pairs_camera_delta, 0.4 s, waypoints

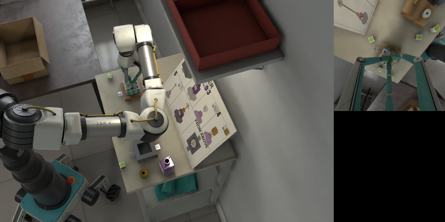R -153 -131 1539, 1 49 87, -95 27 -14, 12, tips 0 -8 198, 14 7 199, -12 6 199. Camera 1389, -1 -49 -87

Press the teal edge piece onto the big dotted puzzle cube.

position x=+1 y=+3 z=+4 rotation rx=+0.1 ry=+0.1 rz=-0.2 grip=-12 thumb thumb_x=+0 thumb_y=+5 thumb_z=-1 index index_x=-10 index_y=-5 index_z=-3 middle middle_x=+10 middle_y=-4 middle_z=-4
